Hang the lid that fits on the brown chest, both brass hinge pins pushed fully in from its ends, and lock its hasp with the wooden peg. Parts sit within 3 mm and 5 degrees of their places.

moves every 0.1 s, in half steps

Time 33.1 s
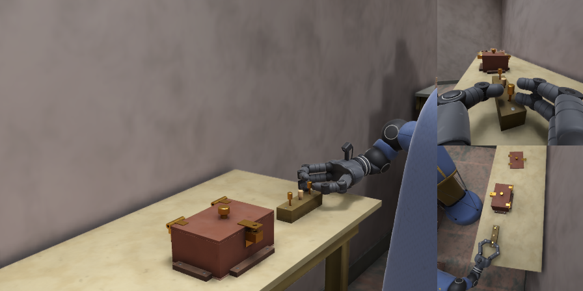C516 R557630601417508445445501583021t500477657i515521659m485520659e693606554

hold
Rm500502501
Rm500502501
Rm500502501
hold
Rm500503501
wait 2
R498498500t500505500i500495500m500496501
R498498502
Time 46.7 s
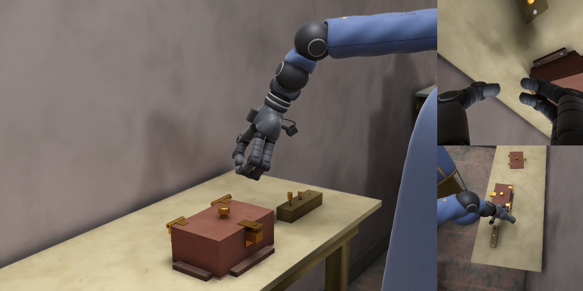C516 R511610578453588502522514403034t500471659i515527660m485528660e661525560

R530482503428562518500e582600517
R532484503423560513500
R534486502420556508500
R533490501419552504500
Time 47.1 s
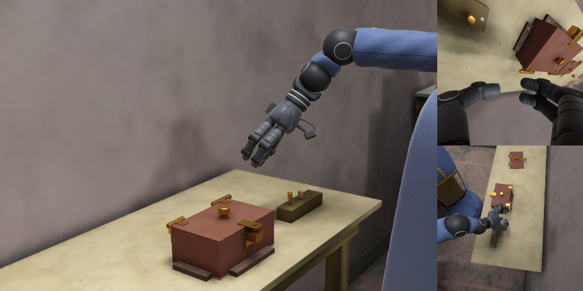C516 R518607579439577482477462410034t500471659i515527660m485528660e677545563

R532492503416550499500
R532494503415546495500e539592499
R534498502414542491500e534588494
R533500501411538486500e523592491
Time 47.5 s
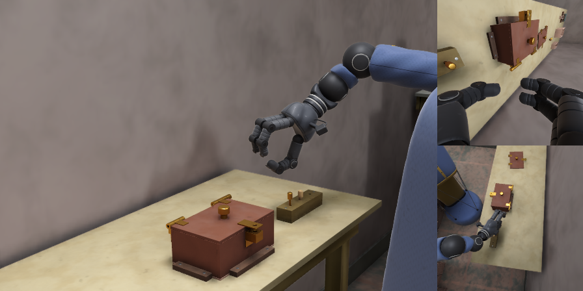C516 R526605579429559461449419470034t500471659i515528660m485528660e686564562

R533504501409534483500e516594491
R530506503408528479500
R529510500409522477500
R525512500410518473500
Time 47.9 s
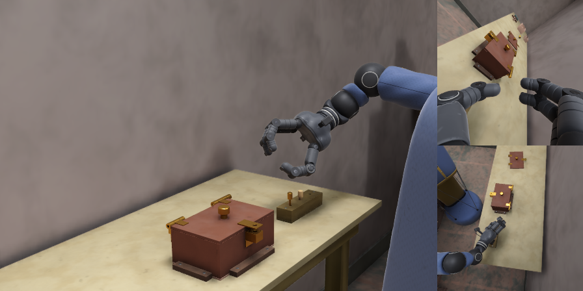C516 R533605580426541447439427530034t500471659i515528660m485528660e689583560

R523518499409514469500
R523526499407508466500
R525536500413502466500
R519546498440498476500
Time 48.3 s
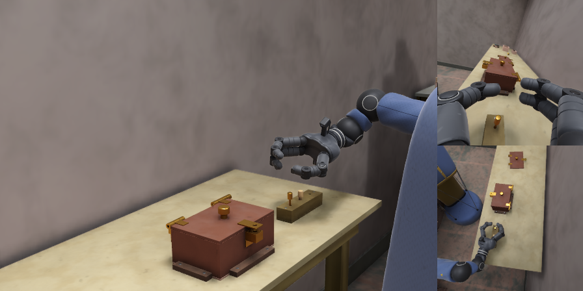C516 R540611580427514433432485572034t500471659i515528660m485528660e684600557

R511550496468498487500e486522497
R505534495487498495500
hold
hold
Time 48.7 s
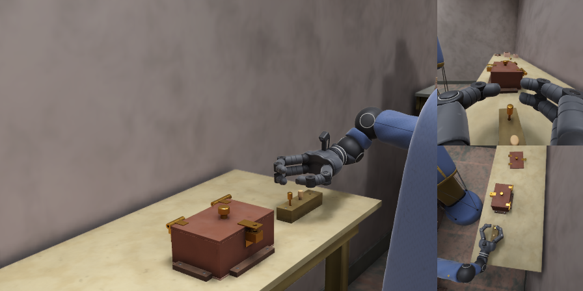C516 R542618580428508431431500572034t500471659i515528660m485528660e683604557

hold
R498498498
hold
hold
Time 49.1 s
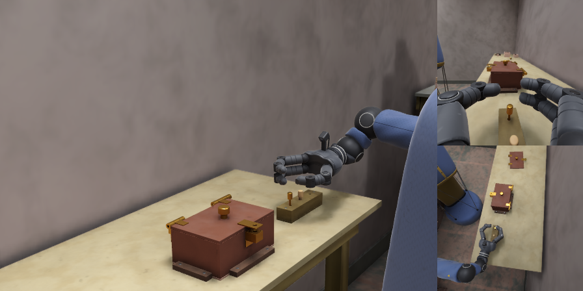C516 R541618580428508431431500572034t500471659i515528660m485528660e683604557

hold
hold
hold
R497498495
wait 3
R500518500t500505500i500495500m500495500
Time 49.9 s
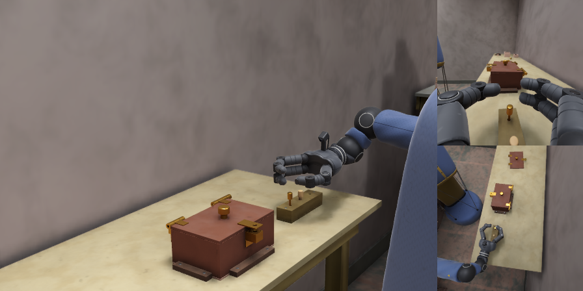C516 R541618580428508431431500572034t500471659i515528660m485528660e683604557

R502538502500500498500
R500542502t500501500i500499500m500499500
R500536500t500503498i500497499m500497499
R498530498t500499500i500499500m500499500
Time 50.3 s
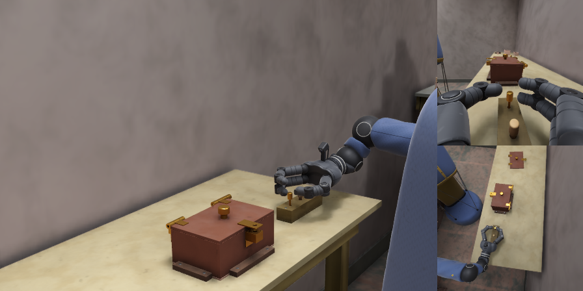C516 R542626581428508431431501572027t500475659i515524660m485525660e681605557

R498524498t500502499i500496499m500496499
R498514498t500500501i500500501m500499501
Rt500502500i500499500m500498500
Rt500500501i500501501m500501501
R499498496m500501500
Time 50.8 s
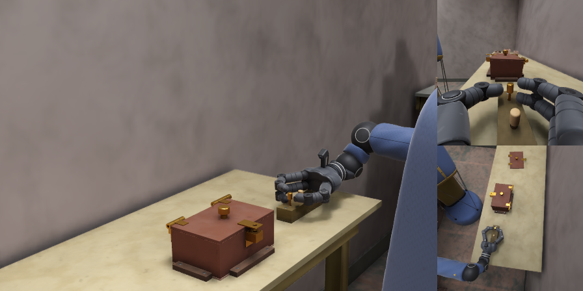C516 R542630581428509431431500572023t500476659i515522660m485522660e680606557

hold
Rm500501500
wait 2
Rt500505500i500495500m500495500
hold
Rt500505500i500495500m500495500
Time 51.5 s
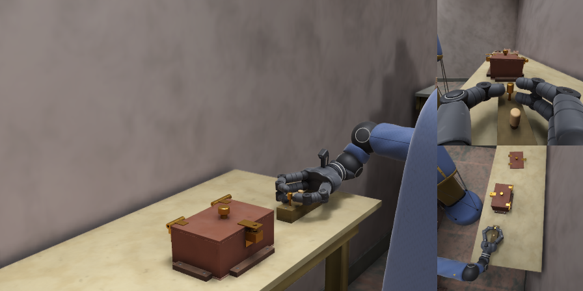C516 R542630581428509431431500572017t500480659i515519660m485520660e681606557

Rt500503500i500495500m500495500
Rt500503500i500495500m500494500
Rt500503500i500495500
Rt500504499i500495499m500494499
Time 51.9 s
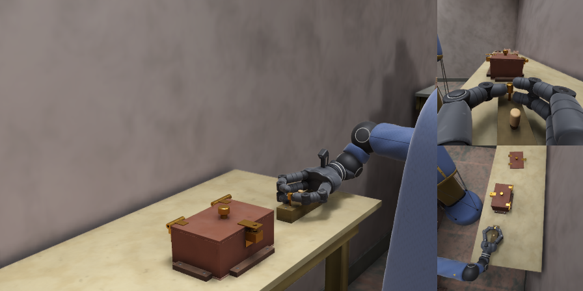C516 R542630581428509431431500572008t500483659i515513661m485516661e680606557

Rt500499499i500500499m500494499
Rm500494499
Rm500494499
Rt500501500m500499499
